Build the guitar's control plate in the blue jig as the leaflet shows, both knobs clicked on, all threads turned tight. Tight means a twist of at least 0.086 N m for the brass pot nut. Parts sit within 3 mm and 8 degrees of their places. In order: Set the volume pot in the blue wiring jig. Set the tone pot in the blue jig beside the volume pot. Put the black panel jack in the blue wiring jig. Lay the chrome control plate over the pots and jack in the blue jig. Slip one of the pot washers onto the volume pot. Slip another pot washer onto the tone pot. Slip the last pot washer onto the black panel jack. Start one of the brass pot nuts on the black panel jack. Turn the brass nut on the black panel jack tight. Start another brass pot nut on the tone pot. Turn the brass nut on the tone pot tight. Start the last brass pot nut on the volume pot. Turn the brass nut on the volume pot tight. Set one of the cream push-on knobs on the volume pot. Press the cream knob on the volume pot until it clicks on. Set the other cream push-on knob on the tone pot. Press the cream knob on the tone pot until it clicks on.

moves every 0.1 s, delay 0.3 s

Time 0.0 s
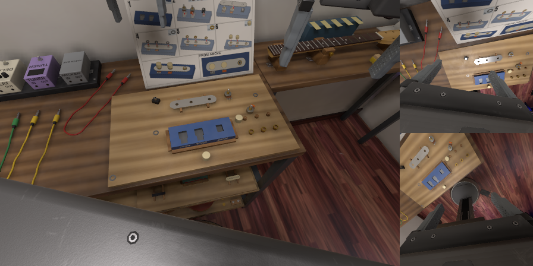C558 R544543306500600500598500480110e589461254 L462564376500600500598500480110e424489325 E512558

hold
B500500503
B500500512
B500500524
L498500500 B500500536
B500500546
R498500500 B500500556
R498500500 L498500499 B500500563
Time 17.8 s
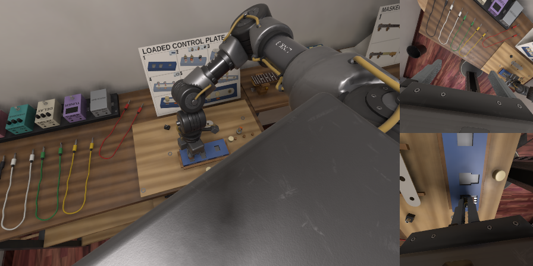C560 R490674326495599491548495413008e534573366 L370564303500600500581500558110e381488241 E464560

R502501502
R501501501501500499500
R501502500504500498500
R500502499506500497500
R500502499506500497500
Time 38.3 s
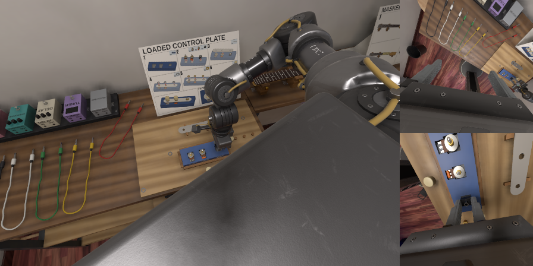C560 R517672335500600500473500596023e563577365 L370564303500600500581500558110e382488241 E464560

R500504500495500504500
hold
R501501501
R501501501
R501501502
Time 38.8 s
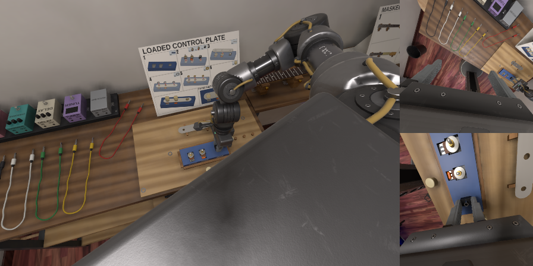C560 R517674334494599491473507596023e570577364 L370564303500600500581500558110e381488241 E464560

R502501503
R502501503
R501501502
R501502502502500498500
R500502501504500497500
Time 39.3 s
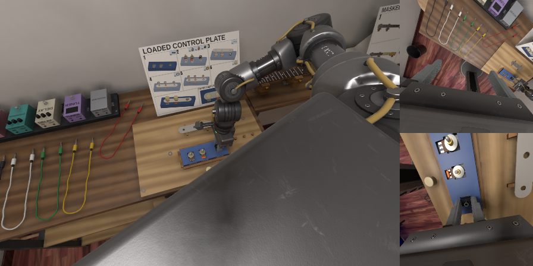C560 R518674335494599491473507596023e572576364 L370564303500600500581500558110e382488241 E464560

R500502500506500496500e483501504
R499502499506500497500
R499502499505500498500
hold
hold
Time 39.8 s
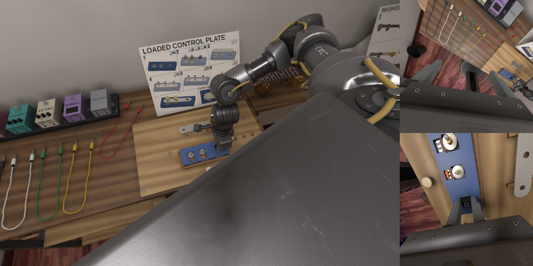C560 R518675335498600497473502596023e567577365 L370564303500600500581500558110e382488241 E464560

hold
R500501500
R500502500
R500503500
hold
hold
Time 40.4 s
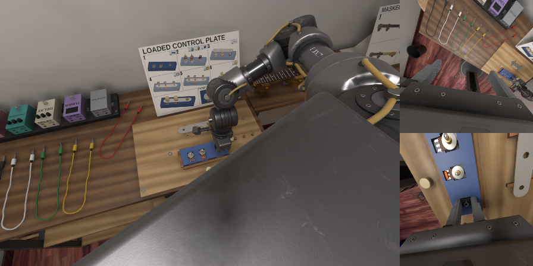C560 R517676335499600500473500596023e564578365 L370564303500600500581500558110e381488241 E464560

R500500500500500500510
hold
hold
hold
hold
R500500499
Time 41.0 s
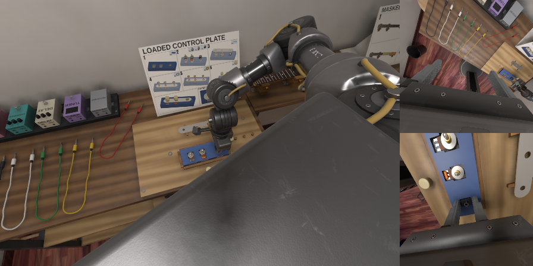C560 R517676335499600500473500596033e564579365 L370564303500600500581500558110e381488241 E464560

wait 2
R500500500
R500499500
R500490501
R497482505500500500511
R488485520
R478492536
R473497545
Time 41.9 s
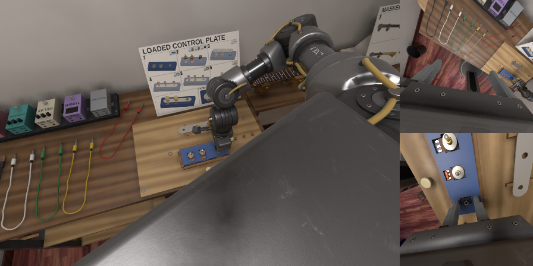C560 R517674335499600500473500596033e564578365 L370564303500600500581500558110e381488241 E464560

R472500547e480490505
R473503544
R477505538
R486509523
R494511510
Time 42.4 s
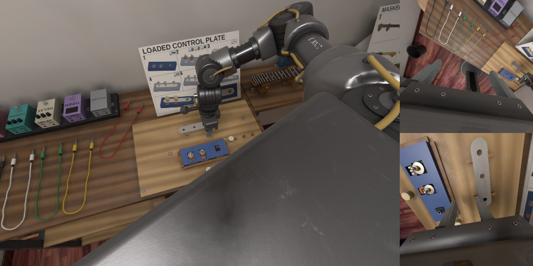C560 R504671357500600499473500596044e556571368 L370564303500600500581500558110e382488241 E464560

R500508502
R501504500
hold
hold
hold
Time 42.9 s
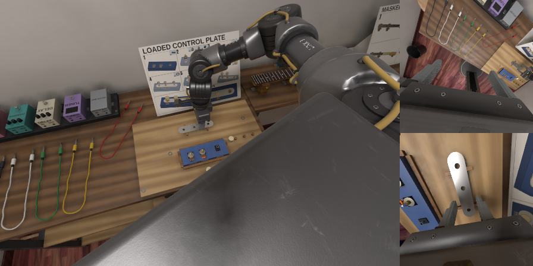C560 R500675364500600500473500596044e552573367 L370563303500600500581500558110e382488241 E464560

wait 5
R500505500
R500510499
R500511499
R499508500
R500505500
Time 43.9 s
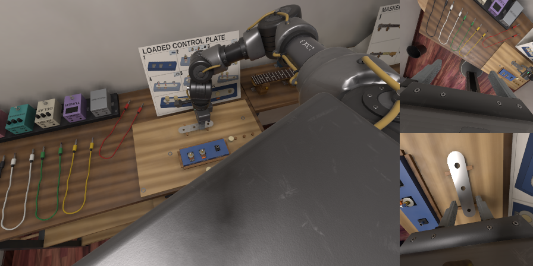C560 R500676364499600500473500596044e552574367 L370563303500600500581500558110e382488241 E464560

hold
hold
R500500500500500500460
R500500500500500500460
R500500500500500500460
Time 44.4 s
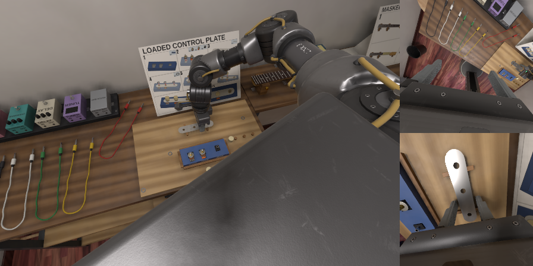C560 R500680364500600500473500596044e551576366 L370563303500600500581500558110e382488241 E464560

hold
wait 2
R500492500
R500483499
R501473495
R503469488
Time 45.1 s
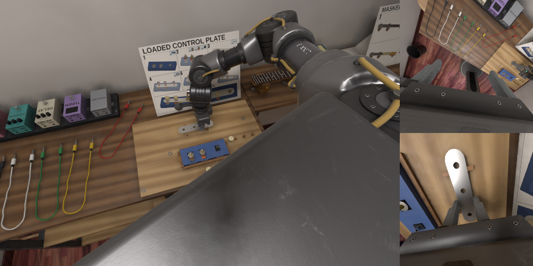C560 R500680364500600500473500596033e551576366 L370563303500600500581500558110e382488241 E464560

R508477473e506489502
R511489459e503497500
R513496453
R513497453
R512498456
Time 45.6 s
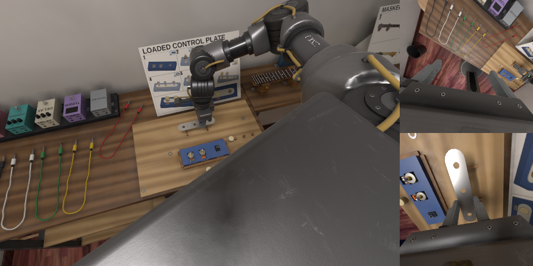C560 R502668355500600500473500596033e555570368 L370564303500600500581500558110e381488241 E464560

R510501463
R506506477
R502509490
hold
R501503500
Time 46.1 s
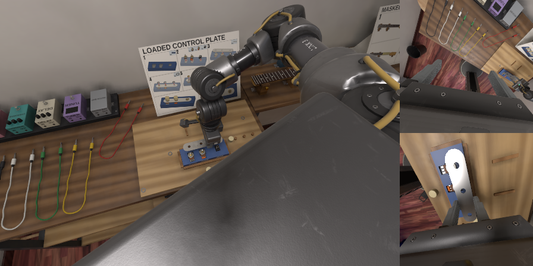C560 R508667335499600500473500596033e554574367 L370564303500600500581500558110e381488241 E464560

hold
R500500500
hold
hold
hold
